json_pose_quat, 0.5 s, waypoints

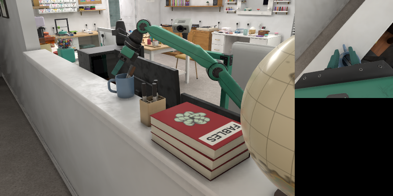R 486 -403 116, 45 -37 -82, -62 -79 2, 30. Camera 950 501 389, -53 -77 -37, -82 58 -4
{"arm": {"position": [0.486, -0.403, 0.116], "rotation": [0.108, 0.901, -0.309, 0.284], "gripper": 0.030}}

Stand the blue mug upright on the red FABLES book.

{"arm": {"position": [0.511, -0.431, 0.064], "rotation": [0.104, 0.900, -0.318, 0.278], "gripper": 0.017}}
